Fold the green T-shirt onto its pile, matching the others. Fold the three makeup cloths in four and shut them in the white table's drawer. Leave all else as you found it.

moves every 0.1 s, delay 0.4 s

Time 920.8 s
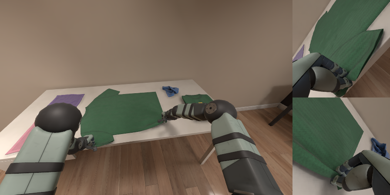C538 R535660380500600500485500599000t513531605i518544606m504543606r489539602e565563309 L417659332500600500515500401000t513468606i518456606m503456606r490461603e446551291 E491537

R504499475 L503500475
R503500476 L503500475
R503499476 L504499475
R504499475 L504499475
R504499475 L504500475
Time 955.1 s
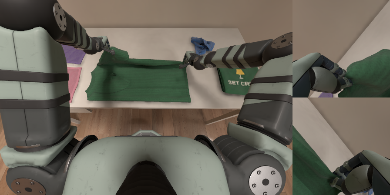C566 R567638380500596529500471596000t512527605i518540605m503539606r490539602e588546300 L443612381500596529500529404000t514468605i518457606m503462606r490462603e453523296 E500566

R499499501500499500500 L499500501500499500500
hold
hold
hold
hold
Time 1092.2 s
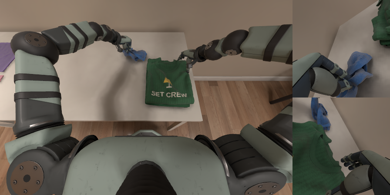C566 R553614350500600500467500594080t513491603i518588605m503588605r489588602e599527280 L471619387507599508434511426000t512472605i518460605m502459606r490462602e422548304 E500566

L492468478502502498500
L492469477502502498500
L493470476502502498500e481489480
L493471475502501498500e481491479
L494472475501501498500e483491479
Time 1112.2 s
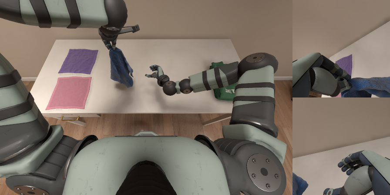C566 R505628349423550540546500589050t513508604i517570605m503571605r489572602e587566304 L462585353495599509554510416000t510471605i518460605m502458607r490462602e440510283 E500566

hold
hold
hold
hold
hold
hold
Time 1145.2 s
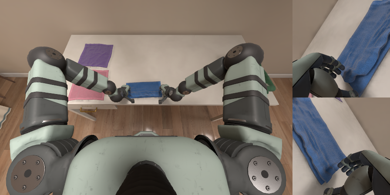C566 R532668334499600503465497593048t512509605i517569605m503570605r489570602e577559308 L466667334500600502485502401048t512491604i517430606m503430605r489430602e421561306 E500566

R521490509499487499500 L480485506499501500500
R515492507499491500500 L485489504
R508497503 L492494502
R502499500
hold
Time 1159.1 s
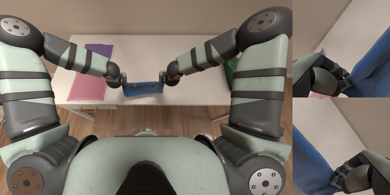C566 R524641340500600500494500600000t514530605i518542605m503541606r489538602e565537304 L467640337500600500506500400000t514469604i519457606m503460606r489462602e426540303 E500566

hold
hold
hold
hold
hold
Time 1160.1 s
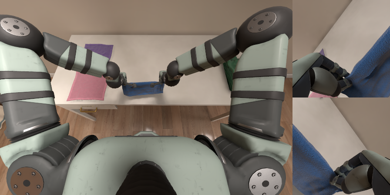C566 R524641340500600500494500600000t514530605i518542605m503541606r489538602e565537304 L467640337500600500506500400000t514469604i519457606m503460606r489462602e426540303 E500566

hold
hold
hold
hold
hold
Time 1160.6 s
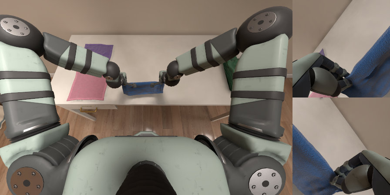C566 R524641340500600500494500600000t514530605i518542605m503541606r489538602e565537304 L467640337500600500506500400000t514469604i519457606m503460606r489462602e426540303 E500566

hold
hold
hold
hold
hold
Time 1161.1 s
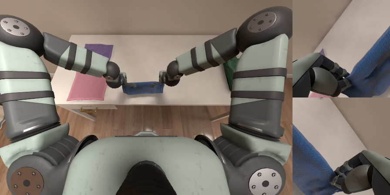C566 R524641340500600500494500600000t514530605i518542605m503541606r489538602e565537304 L467640337500600500506500400000t514469604i519457606m503460606r489462602e426540303 E500566

hold
hold
hold
hold
hold
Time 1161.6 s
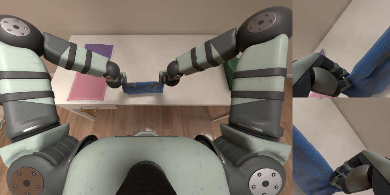C566 R524641340500600500494500600000t514530605i518542605m503541606r489538602e565537304 L467640337500600500506500400000t514469604i519457606m503460606r489462602e426540303 E500566

hold
hold
hold
hold
R500499505 L500499504
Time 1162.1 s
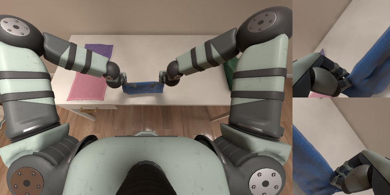C566 R524641340500600500494500600000t514530605i518542605m503541606r489538602e565537304 L467640337500600500506500400000t514469604i519457606m503460606r489462602e426540303 E500566

R500498511501500500500 L500498511501500500500
R500498518 L500498519
R500499524501500500500 L500499524501500500500
R500498527502500500500 L500499526
R500498526 L500498526502500500500
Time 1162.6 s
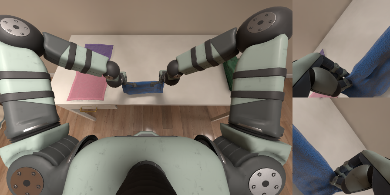C566 R524641342500600501494499600000t514530605i518542605m503541606r489538602e565538305 L467640340500600500506500400000t514469604i519457606m503460606r489462602e426541303 E500566

R500498526501500500500 L500498526
R500499526502500500500 L500499526502500500500
R500499526 L500499526502500500500e502510504
R500499526502500501500 L500499526502500500500
R500499525502500501500 L500500525502500500500
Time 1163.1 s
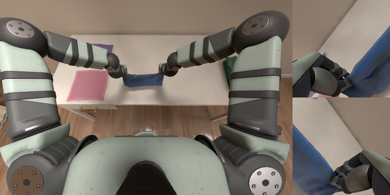C566 R524641357500600502494498600000t514530604i518542605m503541606r489538602e564540306 L467639354499600502506502400000t514469604i519457606m503460606r489462602e427543304 E500566

R501499526502500500500 L500500526502500500500
R501500526502500500500 L500500526502500500500
R500501525502500500500 L500500525502500500500
R500501525502500500500 L500502525502500500500
R500502525502500500500 L499503525502500500500
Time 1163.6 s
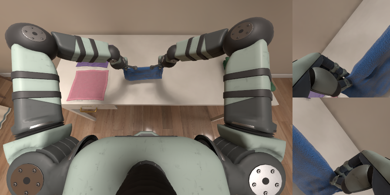C566 R524640372499600505494494600000t514530604i518542605m503541606r489538602e561545308 L467639369499600505506505400000t514469604i519457606m503460606r489462602e430547306 E500566

R500506523503500500500 L500506523503500500500
R500510518504500500500 L500510518504500500500
R501517507504500501500 L500517506503500501500
R501522496504500501500 L500521495503500500500
R501521485504500500500 L500521486504500500500
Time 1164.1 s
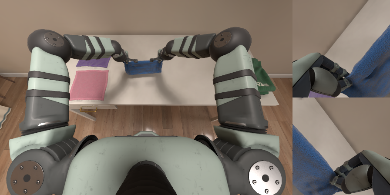C566 R524642386499600509494491599000t514530604i518542605m503541606r489538602e556553310 L467641384499600509506509401000t514469604i519457606m503460606r489462602e435553309 E500566

R500517479503500500500 L499517479504500500500
R500514476503500500500e506505500 L500514475503500500500
R500513474e507505500 L500513474502500500500
R501513475502501500500e506506500 L500514475502500500500
R501515476503501501500 L500514476503500500500
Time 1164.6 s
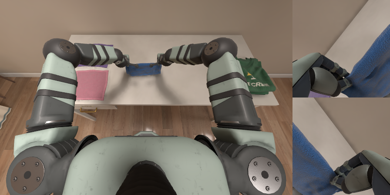C566 R524653384499599515494485599000t514530604i518542606m503541606r489538602e556559311 L467652381499599515506515401000t514469604i519457606m503459606r489462602e435559309 E500566

R500516476503500501500 L500515476503500501500e497512501
R500516476502500500500 L500516476502500501500e498513501
R500516477502500500500 L500516477502500500500e499512500
R500516477502500500500 L500515478503500500500e499513499
R501516478502500500500 L500516477
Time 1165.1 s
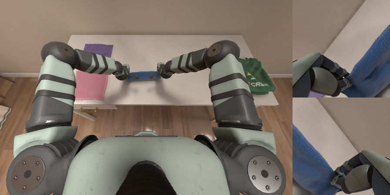C566 R524661371498598520495480598000t514530604i518542606m503541606r489538602e560562311 L467660369498598520506520402000t514469604i519457606m503459606r489462602e432562310 E500566

R500517477502500500500 L500517477502500500500
R500517478502500500500 L501517478502500500500i496523488
R501518478502500500500 L501517477
R500517478 L500516478501500500500
R500515478 L500515479
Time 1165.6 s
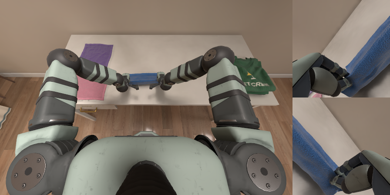C566 R524670359498597524495476597000t514530604i518542606m503541606r489538602e559568312 L467669357498597524506524403000t514469604i519457606m503459606r489462602e432569310 E500566

R500512482 L500513481
R500509487 L500509486
R500504492 L500504492
R501501497
hold
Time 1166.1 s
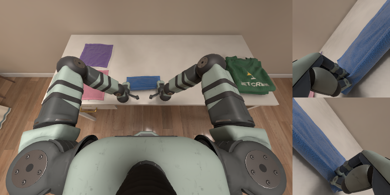C566 R524679349498597526495474597000t514530604i518542606m503541606r489538602e558575311 L467678346498597525506525403000t513469604i519457606m503459606r489462602e433577310 E500566

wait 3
L500500500
hold
L500500500
R500500499
hold
L500500499
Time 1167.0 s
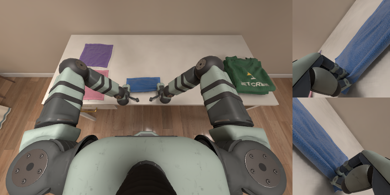C566 R524680347498597526495474597000t514530604i518542606m503541606r489538602e558576311 L467679345498597525506525403000t513469604i519457606m503460606r489462602e434578310 E500566

Rt502530485i497481490m501491494r500503500 Lt503472486i497520490m501509494r500498500
R500499497498500500500t500512495i499499499m500505499r499512501 L500499497498500500500t501490496i499502499m500495499r499490501
R500499496496500500500t499490500i500517501m500516500r499523501 L500499496496500500500t499510500i499484501m500479501r499480501
R500499496495500500500t498482501i500521500m500523500r499523501 L500499496495500500500t499519501i499479499m499478500r500477501
R500499497495500500500t499479500i499520499m500521499r501515499 L500498497495500500500t499522501i499479498m500482499r500482499
R500498497495500500500t499487500i499513498m501515498r501508499 L501498497495500499500t499514500i500487498m500489498r501490499
R500498496496500500500t500496499i500505499m500505499r501505499 L500499496496500499500t500505500i500496499m500495499r501495499
R500498496496500499500i500501500 L500499496496500500500t500499500m500498500
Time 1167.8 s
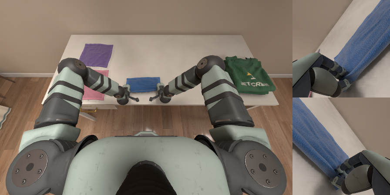C566 R524680346498598521495479598017t513525604i518554606m503554606r488557604e559575311 L467679343498598520506520402018t513475604i518445607m503444607r488445603e432577309 E500566

R500498496495500499500t500501500m500498500 L500498496495500500500t500499500
R500499496495500500500m500499500 L500498496495500500500
R500499496496500500500 L500498496496500500500
R500498497496500500500 L501498497496500500500
R500498494496500500500 L500499494496500500500
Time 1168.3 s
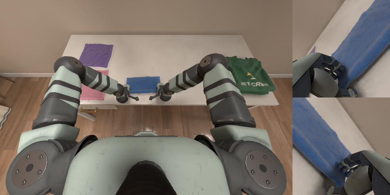C566 R524680344499599512495488599041t513513604i518566605m503567605r489566602e560573311 L467679341499599511506512401041t513487604i518434605m503434605r490434602e431575309 E500566

R500498490496500500500 L500498490496500500500
R500498486496500500500 L500498486496500499500
R500498485497500500500 L500498485497500500500
R500499488498500500500 L500498488498500500500
hold
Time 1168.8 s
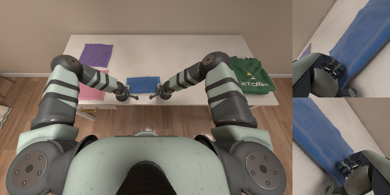C566 R524679341499600504495496600040t513513604i518566605m503566605r489566602e561571311 L467678338499600504506504400041t513487604i518434605m503434605r490434602e430573309 E500566

hold
hold
R501494499500497499500 L500495499500504500500
R502488498500494500500 L498489498500508500500
R505483498500491500500 L494483498500512500500
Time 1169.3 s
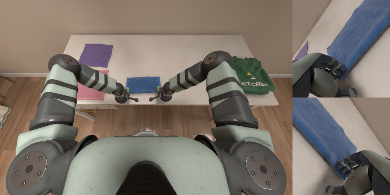C566 R524679336499600500495500600040t513513604i518566605m503566605r489566602e562571311 L467678334500600500506500400041t513487604i518434605m503434605r490434602e429573309 E500566

R508481499500489500500e516479497 L492480499500515500500e481475493
R509484500500488500500 L491483500500517500500
R508490501500487500500 L492489501499518499500
R507493503500486500500 L493493503500518499500
R507494505500485500500 L493494506500517500500
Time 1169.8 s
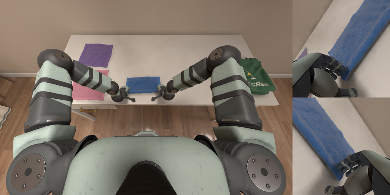C566 R526673336500600500482500598040t513513604i518566605m503566605r489566602e566563311 L464672334499600500489500401041t513487604i518434605m503434605r490434602e423564307 E500566

R508494507501485500500 L492495508500517500500
R509495507501486500500 L491495509500517499500
R510495508500486500500 L490495510500517500500
R510495510500486500500 L489495512500518500500
R510496510500486501500 L489496513500517499500
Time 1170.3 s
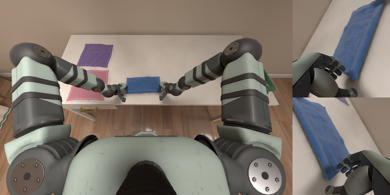C566 R530669339500600500457500590040t513513604i518566605m503566605r489566602e572557309 L460668337500600500457499410041t513487604i518434605m503434605r490434602e416557304 E500566

R511496511500486501500 L488497513500516500500
R510497509500489500500 L490497510500514500500
R506498506500492500500 L494497507500510500500
R503498502 L496499503500505500500
hold
